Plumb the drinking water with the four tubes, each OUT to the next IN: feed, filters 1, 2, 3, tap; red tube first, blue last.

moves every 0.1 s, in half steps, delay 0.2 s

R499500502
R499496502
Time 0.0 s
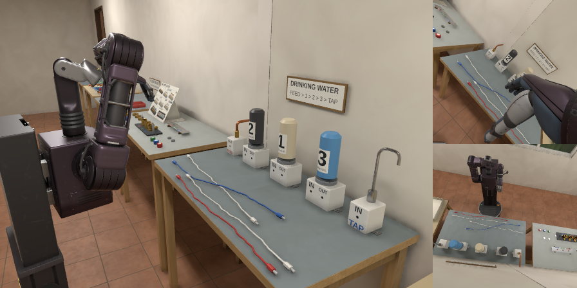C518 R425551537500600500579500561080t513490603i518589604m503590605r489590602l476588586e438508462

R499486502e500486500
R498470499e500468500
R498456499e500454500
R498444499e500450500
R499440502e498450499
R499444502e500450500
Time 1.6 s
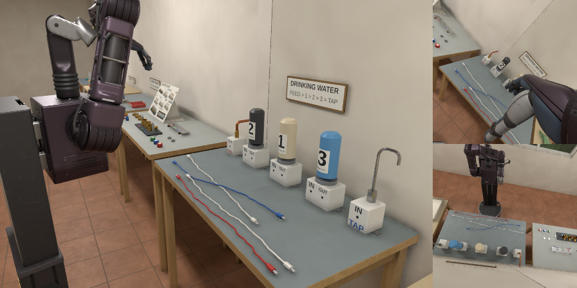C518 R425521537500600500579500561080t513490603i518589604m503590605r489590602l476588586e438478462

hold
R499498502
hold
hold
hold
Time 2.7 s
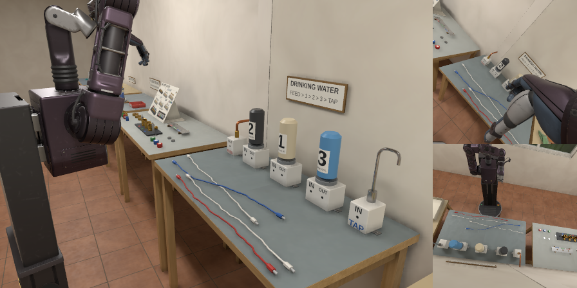C518 R425519537500600500579500561064t513490603i514589604m504544584r490546590l478555590e438476462

Rm500498493r501499486
Rm500499495
Rt500505501i500492501r500501497l500500497
R499498502t500512501i500484501l500500499
R499494502t500515501i500485501
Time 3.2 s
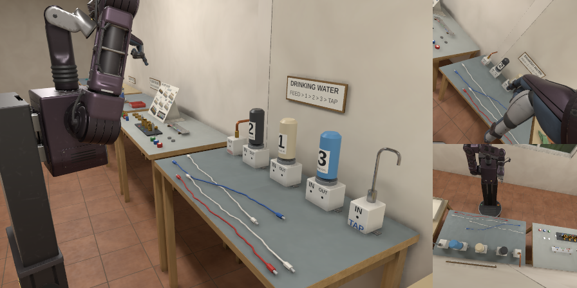C518 R425519537500600500579500561058t513491604i513587604m505536563r492533557l482533551e438476462

Rt500512500i500487500
Rt500512500i500487500
Rt500512500i500488500
Rt500512500i500490500
Rt500510500i500495500
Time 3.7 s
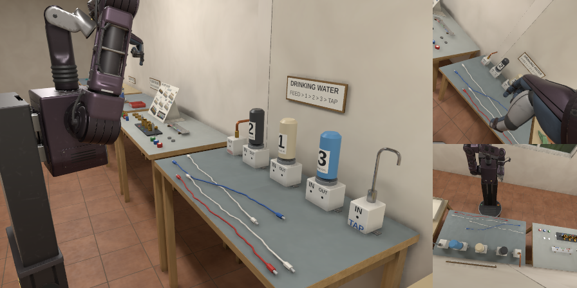C518 R425518537500600500579500561026t513511605i513563605m505536562r492534556l482533550e438476462

Rt500499500i500497500
Rt500509498i501487497m500500499r500500498l500500499
Rt500504499i500496499m500501500r500499500 B501501502
Rt501516496i502488496m500500498r500500498l500500498 B506504511
Rt500499501i499506502m500500501r500500501l500500501 B512508524
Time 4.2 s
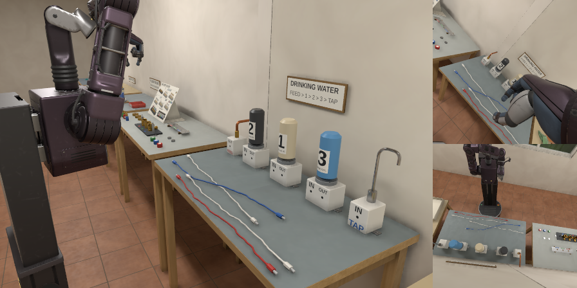C518 R425518537500600500579500561009t513522604i513551604m505536562r492534555l482533550e438476462

R501502507l500500501 B519513539
B525517551
B531521562
B535524570
B537526575
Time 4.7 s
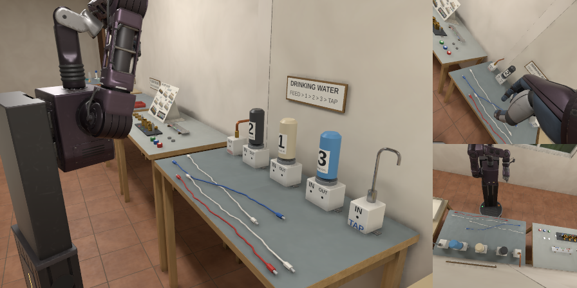C518 R416518557500600501568500574012t513522605i513557606m505536562r492534556l482533550e441476482

B538528578
B538528579
B537527577
B535524571
B531522563
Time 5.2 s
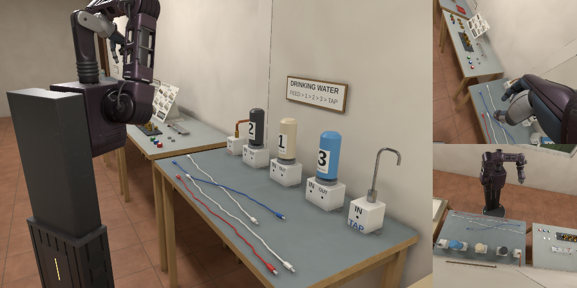C518 R397518584500600500547500588012t513521605i513557606m505536562r492534556l482533550e440476520

B526518553
B521514542
B514509529
B507505514
hold
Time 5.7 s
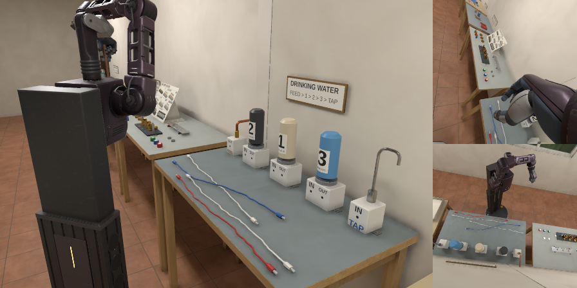C518 R379518600500600500531500595012t513521605i513557606m505536562r492534556l482533550e433476544

hold
hold
hold
hold
hold
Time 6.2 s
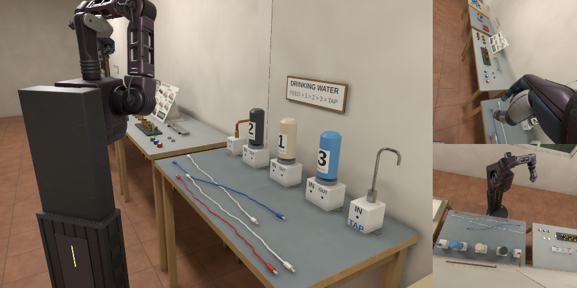C518 R379518599500600501530499595012t513521605i513557606m505536562r492534556l482533550e433476545

hold
hold
E496502
E476509
E445520
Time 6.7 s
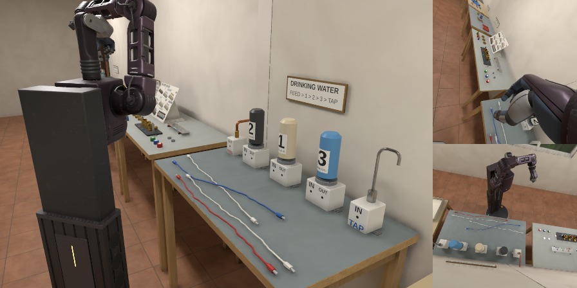C518 R379518599500600500530500595012t513521605i513557606m505536562r492534556l482533550e433476545

E411532
E389540
E386542
E405535
E438523
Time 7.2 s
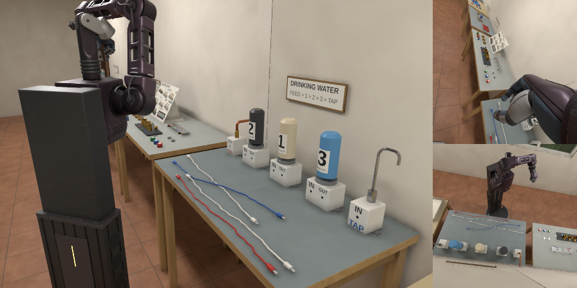C518 R379518599500600500530500595012t513521605i513557606m505536562r492534556l482533550e433476545

hold
hold
hold
hold
hold
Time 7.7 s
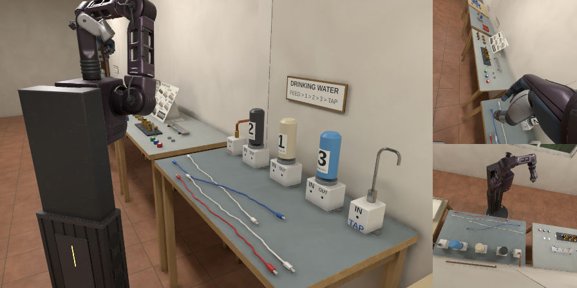C518 R379518599500600500530500595012t513521605i513557606m505536562r492534556l482533550e433476545

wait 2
R497502501499500502500
R497508503497500508500
R495516507493500514500
R495524509487502523500
R492530510482502532500e542522543
R490536511479504541500e557530555
R487542512472508549500e566540564
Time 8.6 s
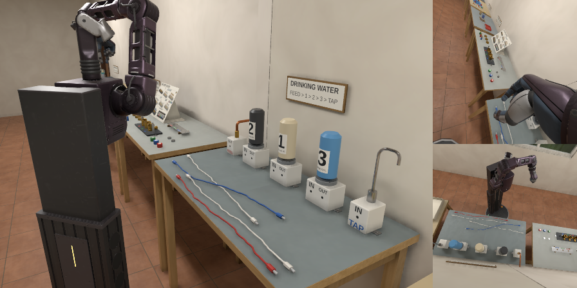C518 R378521600489599495530508595012t513521605i513557606m505536562r492534556l482533550e437478549

R487544512466512558500e572550566
R488546509460516564500e580564567
R489544507456520569500e586578567
R494542506449526571500e591594567
R497538508441530574500e591608561
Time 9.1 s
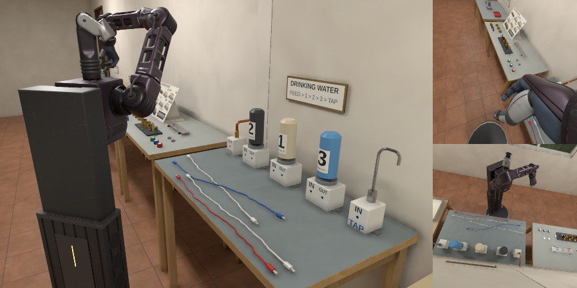C518 R374531602447581475526544586012t513521605i513557606m505536563r492534556l482533550e454491565

R503536510435534574500e590622552
R510534512430540575500e590632539
R520534516425544573500e587642525
R529534519418546573500e582648508
R539540522415546569500e576652491
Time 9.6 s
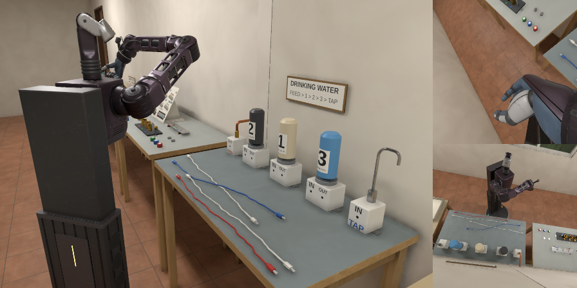C518 R373537604407520470504588547013t513521605i513557606m505536563r492534556l482533550e475519576

R547544523414548567500e564648476
R553552523412548562500e562640459
R558558521413546558500e549632446
R560566517414544554500e543622435
R561572514418542549500e537606426
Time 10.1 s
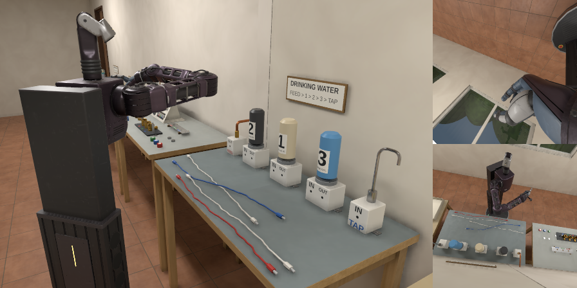C518 R384546611410460516458590488013t513521605i513557606m505536563r492534556l482533550e490552569

R561576507422538544500e530590422
R557574501428536540500e523574423
R553572496433532538500
R548568492440530531500
R542564490447526528500
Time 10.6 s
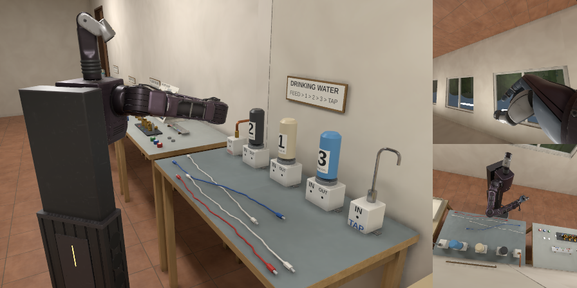C518 R400562615441459570422549462013t513521605i513557606m505536563r492534556l482533550e497572552

R534554487456524522500
R527546489465518519500
R519534488474514514500
R513522492482510508500
R506512496
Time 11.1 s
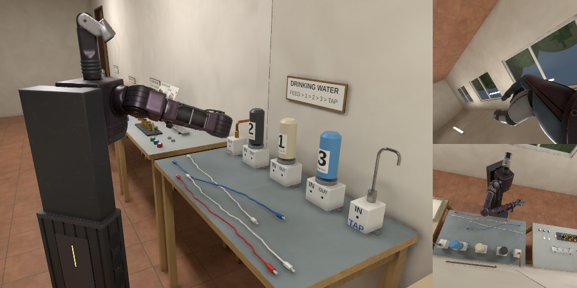C518 R410576613463480591408517466013t513521605i513557606m505536563r492534556l482533550e499579539

R500504500496502501500
hold
hold
hold
hold
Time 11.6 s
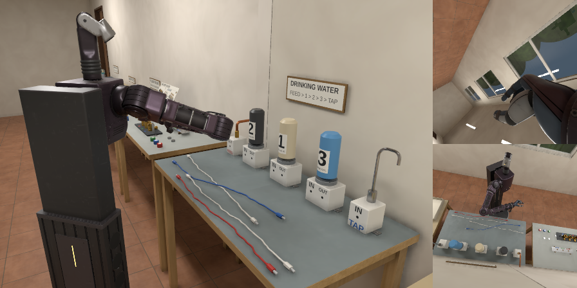C518 R412579613466486593406512468013t513521605i513557606m505536563r492534556l482533550e500579538

hold
hold
R494498500
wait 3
R498500499
R497500501499500502500
R494498504495502509500
R492496510487506519500
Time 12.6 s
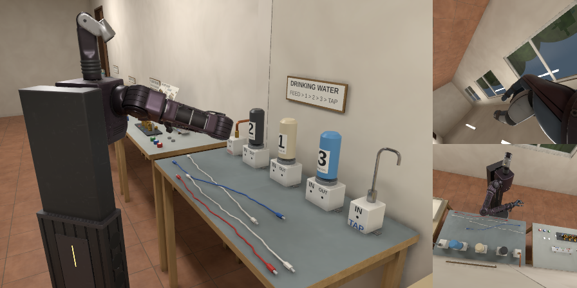C518 R411579613466485593406512468013t513521605i513557606m505536563r492534556l482533550e500579538

R490494516478512530500
R491494520471516545500
R494496523463520557500e462570495
R502500529456526569500e452580487
R514506531448530579500e440588478
